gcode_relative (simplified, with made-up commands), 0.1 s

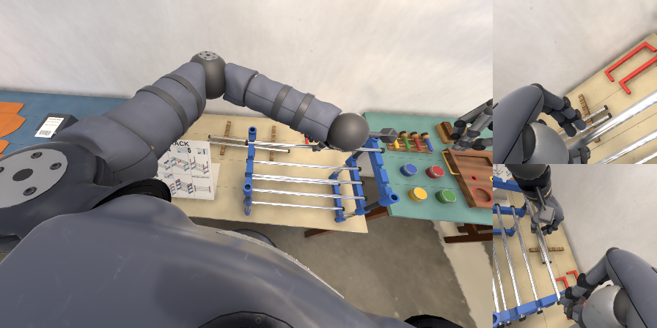R 468 -280 522, 0 1 -100, 43 90 1, 0, tips 13 41 124, 24 47 125, 6 51 124, -10 41 61, -21 40 55. L 480 -37 350, 1 -1 -100, -94 -35 -1, 18, tips 15 -30 125, 24 -63 126, 7 -63 126, -10 -40 65, -21 -39 60. Base. Head 25 63. Camera 107 26 820, 41 19 -89, 42 -91 0

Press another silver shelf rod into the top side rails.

T2 G91 G1 X0.2 Y0.2 Z1.0
